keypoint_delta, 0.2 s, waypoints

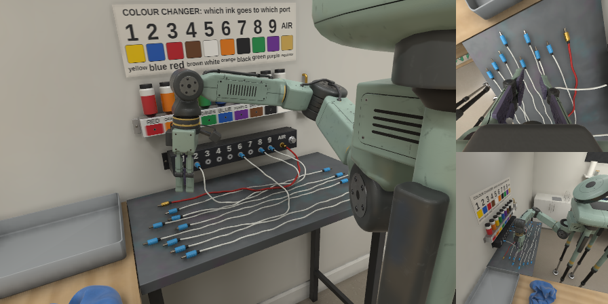R -133 293 627, -13 99 0, 0 0 100, 30. Base. Camera 416, -3 33 94, 100 8 0

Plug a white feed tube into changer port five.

R470512473510500495493500494 B500500500
